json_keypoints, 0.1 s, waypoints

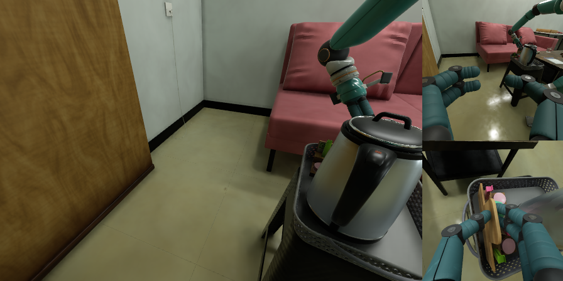R 216 -635 112, -66 10 -74, -20 93 30, 1, tips 0 -10 145, 12 10 147, -12 8 147. L 480 275 267, 11 -99 -6, -99 -11 4, 34, tips 0 26 130, 12 -25 131, -12 -25 130. Base. Head -39 32. Camera 154 -56 342, 66 -54 -52, -63 -78 0
{"right": {"points": [295.6, -646.7, 201.3, 218.2, -645.2, 109.0, 213.9, -625.3, 115.3], "thumb": [0.0, -9.8, 144.9], "index": [11.5, 9.6, 146.9], "middle": [-11.5, 7.5, 147.2]}, "left": {"points": [467.1, 393.8, 274.5, 453.3, 271.7, 268.2, 506.9, 277.7, 266.0], "thumb": [0.0, 25.9, 129.7], "index": [11.5, -25.4, 130.6], "middle": [-11.5, -24.9, 130.4]}, "base": [0.0, 0.0, 0.000], "head": [-0.680, 0.551]}

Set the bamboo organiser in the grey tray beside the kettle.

{"right": {"points": [294.4, -647.3, 198.8, 218.0, -647.1, 105.4, 212.8, -623.3, 113.2], "thumb": [0.0, -13.4, 144.9], "index": [11.5, 12.0, 146.3], "middle": [-11.5, 9.9, 146.6]}, "left": {"points": [467.4, 393.2, 274.2, 453.1, 271.1, 267.7, 507.9, 277.3, 266.0], "thumb": [0.0, 26.4, 130.3], "index": [11.5, -25.9, 130.7], "middle": [-11.5, -25.0, 130.3]}, "base": [0.2, 0.1, -0.001], "head": [-0.676, 0.551]}
